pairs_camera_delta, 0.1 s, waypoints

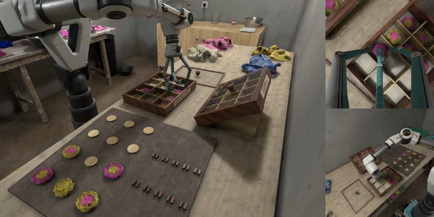R 66 -99 926, 10 97 20, -95 4 31, 62, tips 0 -41 200, 35 20 200, 27 -15 166. Base. Camera 472, -1 -83 -56

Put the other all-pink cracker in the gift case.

position x=+0 y=-1 z=-1 rotation rx=+0.5 ry=+0.0 rz=+0.0 grip=-1 thumb thumb_x=+0 thumb_y=+1 thumb_z=+0 index index_x=+0 index_y=+1 index_z=+0 middle middle_x=+0 middle_y=+0 middle_z=+0
